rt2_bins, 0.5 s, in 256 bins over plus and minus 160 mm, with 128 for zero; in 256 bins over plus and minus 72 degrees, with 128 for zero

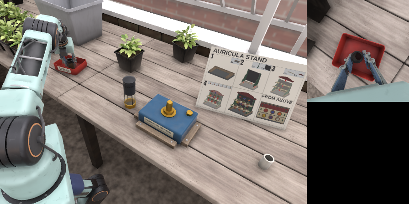R 209 775 41, 8 38 -92, 97 -23 -1, 36. Base. Camera 176 -346 697, 35 64 -68, 90 -44 5

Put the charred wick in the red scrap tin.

0 128 128 128 128 128 128 155 128 128 128
